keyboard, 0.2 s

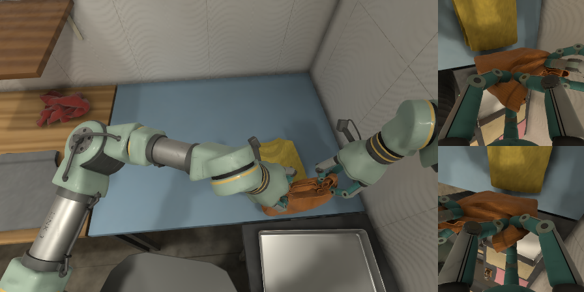R 259 525 213, -30 95 -3, 92 28 -27, 5, tips 0 -11 143, 11 0 142, -7 6 143. L 150 525 194, 55 82 16, 64 -54 54, 5, tips 0 12 143, 10 -1 142, -8 -5 142. Base. Camera 729, 0 86 52, 100 0 0

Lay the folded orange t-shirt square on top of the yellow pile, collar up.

R> d2 f8 w1 z15 L> d2 f8 w1 z13
